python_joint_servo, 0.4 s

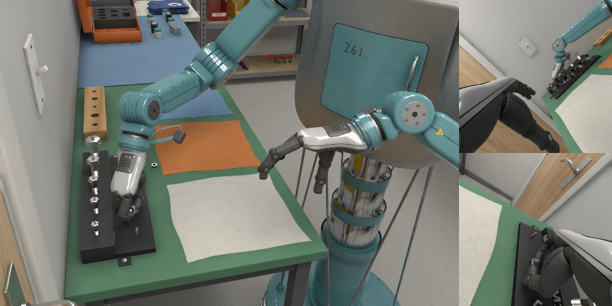R joints 31 28 -23 77 43 -58 -15, 557 -268 831, 0 0 -100, 90 43 0, 5, tips 18 32 107, 18 60 108, 7 44 64. L joints 23 27 -47 131 12 -61 24, 407 10 982, 32 -27 -91, -69 59 -42, 96, tips 15 12 123, 21 -106 124, 4 -106 125. Torso joints 363. Base. Camera 971 323 1430, -66 -54 -53, -65 76 4
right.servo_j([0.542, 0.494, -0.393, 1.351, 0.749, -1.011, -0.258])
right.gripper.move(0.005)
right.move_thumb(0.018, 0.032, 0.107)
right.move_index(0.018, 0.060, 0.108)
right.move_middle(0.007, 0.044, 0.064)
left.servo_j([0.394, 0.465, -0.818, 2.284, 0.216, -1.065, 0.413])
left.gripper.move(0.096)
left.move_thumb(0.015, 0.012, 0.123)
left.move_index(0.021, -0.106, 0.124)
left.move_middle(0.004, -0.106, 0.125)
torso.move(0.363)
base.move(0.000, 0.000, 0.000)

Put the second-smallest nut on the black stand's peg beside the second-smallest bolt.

right.servo_j([0.541, 0.493, -0.393, 1.350, 0.749, -1.010, -0.258])
right.move_thumb(0.018, 0.031, 0.107)
